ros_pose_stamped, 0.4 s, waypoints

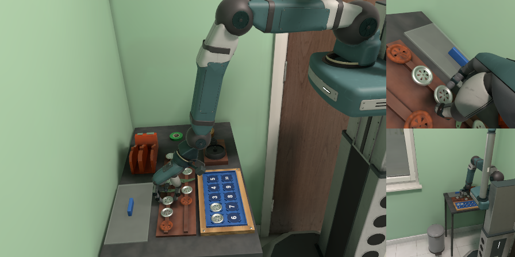R 616 104 845, 1 4 -100, 99 11 1, 20, tips 15 22 124, 15 70 125, 6 43 71. Base. Camera 510 860 1550, 1 -86 -51, -100 3 -6
pose: {position: {x: 0.6161, y: 0.1039, z: 0.8452}, orientation: {x: -0.668, y: -0.744, z: -0.017, w: 0.009}}
gripper: {position: 0.0200}
thumb: {thumb_x: 0.0152, thumb_y: 0.0217, thumb_z: 0.1241}
index: {index_x: 0.0153, index_y: 0.0701, index_z: 0.1255}
middle: {middle_x: 0.0064, middle_y: 0.0432, middle_z: 0.0715}
base: {forward: 0.0000, left: 0.0000, turn_left: 0.000}

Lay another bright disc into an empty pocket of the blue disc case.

pose: {position: {x: 0.6115, y: 0.1040, z: 0.8587}, orientation: {x: -0.668, y: -0.744, z: -0.018, w: 0.010}}
gripper: {position: 0.0054}
thumb: {thumb_x: 0.0158, thumb_y: 0.0270, thumb_z: 0.1234}
index: {index_x: 0.0157, index_y: 0.0648, index_z: 0.1248}
middle: {middle_x: 0.0064, middle_y: 0.0437, middle_z: 0.0673}
base: {forward: -0.0002, left: 0.0000, turn_left: 0.000}
